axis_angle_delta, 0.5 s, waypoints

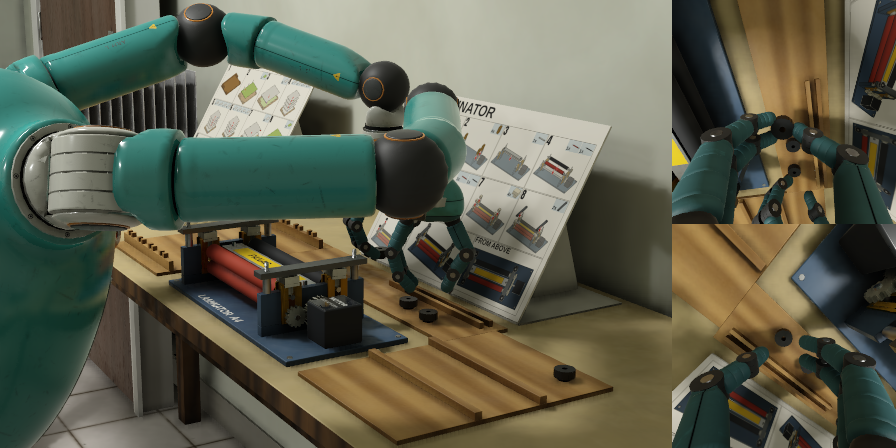R 562 -172 863, 0 0 -100, -72 69 0, 33, tips 0 -25 145, 12 24 147, -12 24 146. L 566 -45 880, 0 0 -100, 97 -24 0, 15, tips 0 16 145, 12 -17 146, -12 -14 145. Base. Camera -274 -1378 1308, 48 84 -24, 87 -50 0

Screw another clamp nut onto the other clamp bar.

right position: 0.0 0.0 0.0; gripper: 3.2; thumb: 0.0 0.0 0.0; index: 0.0 0.0 0.0; middle: 0.0 0.0 0.0
left position: -2.3 5.7 4.5; rotation: 0.00 0.02 1.00 27.1; gripper: 0.0; thumb: 0.0 -0.8 -0.3; index: 0.0 0.9 -0.3; middle: 0.0 0.5 -0.2
base: 0.0 0.0 0.0
